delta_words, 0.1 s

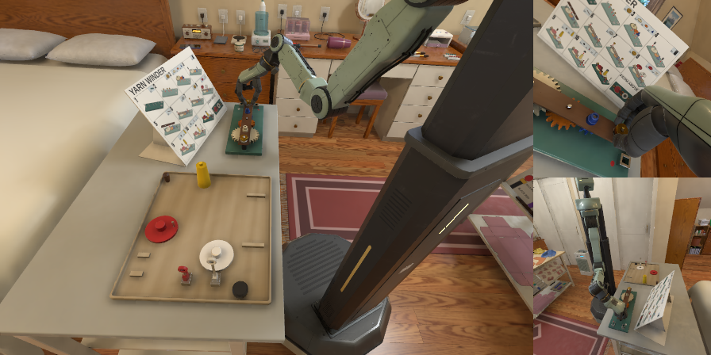R -51 553 1040, 0 100 0, -99 0 12, 17, tips 19 39 148, 31 73 149, 8 78 150, -13 48 74. Base. Camera 630, 4 70 71, 100 -5 0

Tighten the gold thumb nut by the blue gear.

R left 1 up 1 cw 18 close 15t504527489i498487495m499483493r500501497 B500500500
